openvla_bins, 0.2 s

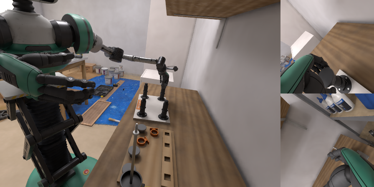R -144 -54 309, 72 -21 67, 59 68 -43, 96, tips 15 -12 123, 21 106 124, 4 106 125, -13 107 122, -28 104 102. L 187 -60 1043, -8 91 41, -50 32 -80, 48, tips 15 -15 124, 21 -79 125, 4 -78 126, -13 -79 122, -28 -81 110. Base. Camera 503, 9 -90 -42

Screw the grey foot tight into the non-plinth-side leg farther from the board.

128 128 128 128 128 128 255 128 128 128 128 128 128 128 128 128 128 128 128 128 128 128 128 128 128 130 108 118 128 128 128 128 128 128 128 128 128 128 128 128 128 128 128 128 128 128 128
